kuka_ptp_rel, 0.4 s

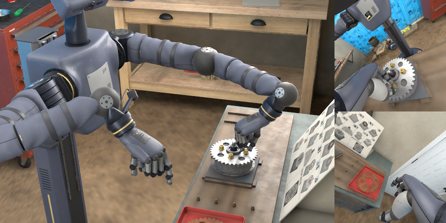R joints 118 81 -100 127 77 -76 48, 460 -324 1101, 0 0 -100, 100 0 0, 56, tips 15 -1 125, 15 95 126, 6 44 74, -10 40 65, -22 39 59. L joints 88 3 -94 28 122 -110 -129, 587 82 970, 0 -2 -100, 92 38 -1, 0, tips 16 -36 124, 16 -58 125, 7 -44 64, -9 -41 58, -21 -40 52. Torso joints 697. Base. Camera 938 -1208 1826, -38 79 -48, 91 42 -4

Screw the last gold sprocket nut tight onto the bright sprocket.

R: PTP_REL {A1 0.00, A2 0.17, A3 0.00, A4 -0.01, A5 0.04, A6 0.06, A7 -0.16}
R: GRIP(56.2)
L: PTP_REL {A1 0.07, A2 -1.82, A3 -0.32, A4 -2.49, A5 -1.36, A6 -2.19, A7 -4.14}
L: GRIP(0.3)
L: SET_thumb({thumb_x -0.7, thumb_y 2.6, thumb_z 1.4})
L: SET_index({index_x -0.4, index_y -1.9, index_z 0.9})
L: SET_middle({middle_x 0.1, middle_y -0.6, middle_z -1.6})
L: SET_ring({ring_x -0.4, ring_y -0.8, ring_z -0.9})
L: SET_little({little_x -0.3, little_y -0.8, little_z -0.9})
